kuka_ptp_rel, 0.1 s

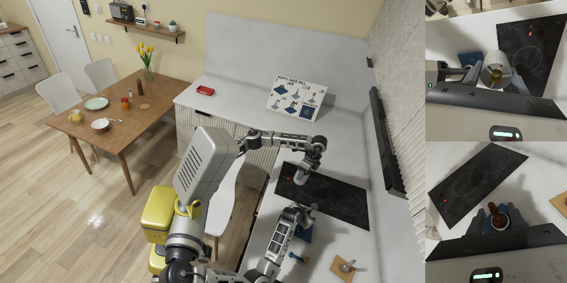R joints 66 -6 -63 72 -151 61 32, 585 172 133, 65 48 -59, 60 -80 0, 50. L joints 108 40 -90 58 -84 107 162, 546 324 241, 0 0 -100, 61 79 0, 57. Torso joints 439. Base. Camera 143 -414 1058, -6 74 -68, 99 13 6

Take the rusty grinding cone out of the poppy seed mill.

L: GRIP(47.2)
